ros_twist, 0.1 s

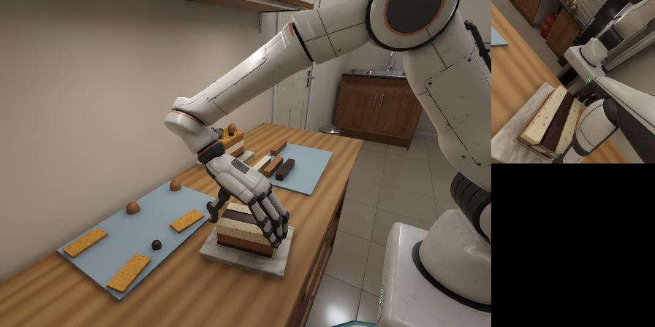R 495 116 91, -5 12 -99, -97 -23 3, 136, tips 21 -26 169, 30 149 176, 6 146 178, -18 143 172, -39 143 148. Base. Camera 261 506 509, 46 -75 -47, -85 -52 -1

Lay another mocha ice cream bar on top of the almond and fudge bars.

twist: {linear: {x: 0.005, y: -0.011, z: 0.092}, angular: {x: 0.00, y: 0.00, z: 0.00}}
gripper: {position: 0.136}
thumb: {thumb_x: 0.009, thumb_y: 0.015, thumb_z: 0.014}
index: {index_x: 0.000, index_y: -0.017, index_z: 0.005}
middle: {middle_x: 0.000, middle_y: 0.000, middle_z: 0.000}
ring: {ring_x: 0.000, ring_y: 0.057, ring_z: -0.029}
little: {little_x: 0.000, little_y: 0.000, little_z: 0.000}
cmd_vel: {linear: {x: 0.000, y: 0.000}, angular: {z: 0.00}}
